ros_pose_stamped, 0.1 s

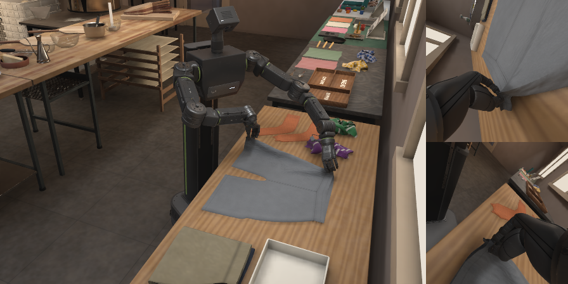R 307 54 885, 0 1 -100, -58 82 0, 0, tips 12 26 104, 18 38 104, 3 40 106, -11 38 102, -24 40 92. L 712 223 857, 33 23 -92, -58 82 0, 0, tips 17 -41 102, 17 -55 104, 3 -39 105, -11 -43 102, -23 -45 92. Base. Camera 1673 -1028 1836, -74 46 -49, 52 85 1
right_pose: {position: {x: 0.3075, y: 0.0541, z: 0.8848}, orientation: {x: -0.302, y: 0.953, z: 0.002, w: 0.003}}
right_gripper: {position: 0.0003}
right_thumb: {thumb_x: 0.0118, thumb_y: 0.0262, thumb_z: 0.1042}
right_index: {index_x: 0.0178, index_y: 0.0384, index_z: 0.1042}
right_middle: {middle_x: 0.0035, middle_y: 0.0398, middle_z: 0.1059}
right_ring: {ring_x: -0.0105, ring_y: 0.0385, ring_z: 0.1018}
right_little: {little_x: -0.0236, little_y: 0.0403, little_z: 0.0922}
left_pose: {position: {x: 0.7122, y: 0.2228, z: 0.8574}, orientation: {x: -0.296, y: 0.933, z: 0.062, w: 0.195}}
left_gripper: {position: 0.0000}
left_thumb: {thumb_x: 0.0169, thumb_y: -0.0413, thumb_z: 0.1024}
left_index: {index_x: 0.0173, index_y: -0.0546, index_z: 0.1044}
left_middle: {middle_x: 0.0028, middle_y: -0.0390, middle_z: 0.1050}
left_ring: {ring_x: -0.0106, ring_y: -0.0429, ring_z: 0.1017}
left_little: {little_x: -0.0234, little_y: -0.0447, little_z: 0.0919}
base: {forward: 0.0000, left: 0.0000, turn_left: 0.000}

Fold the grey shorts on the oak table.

right_pose: {position: {x: 0.3233, y: 0.0328, z: 0.9043}, orientation: {x: -0.298, y: 0.955, z: 0.001, w: -0.002}}
right_gripper: {position: 0.0000}
right_thumb: {thumb_x: 0.0168, thumb_y: 0.0588, thumb_z: 0.0889}
right_index: {index_x: 0.0147, index_y: 0.0212, index_z: 0.0951}
right_middle: {middle_x: 0.0044, middle_y: 0.0292, middle_z: 0.0999}
right_ring: {ring_x: -0.0105, ring_y: 0.0382, ring_z: 0.1016}
right_little: {little_x: -0.0235, little_y: 0.0402, little_z: 0.0922}
left_pose: {position: {x: 0.7150, y: 0.2197, z: 0.8662}, orientation: {x: -0.295, y: 0.930, z: 0.068, w: 0.206}}
left_thumb: {thumb_x: 0.0172, thumb_y: -0.0648, thumb_z: 0.0872}
left_index: {index_x: 0.0170, index_y: -0.0410, index_z: 0.0998}
left_middle: {middle_x: 0.0044, middle_y: -0.0308, middle_z: 0.0997}
left_little: {little_x: -0.0233, little_y: -0.0447, little_z: 0.0919}
base: {forward: 0.0000, left: 0.0001, turn_left: 0.000}
